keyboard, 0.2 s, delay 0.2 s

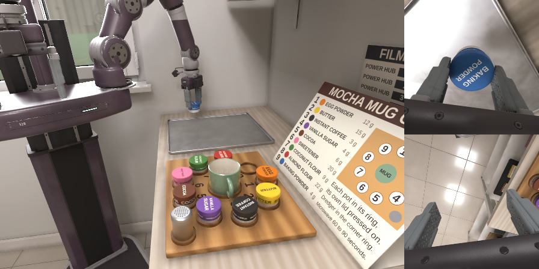R -328 106 441, 0 100 0, 80 0 61, 94. L -54 321 1072, 1 100 1, 64 -2 77, 58. Base. Camera 436, -2 41 91, 100 5 0

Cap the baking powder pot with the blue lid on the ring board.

R> d1 L> d19 s43 e1 x10
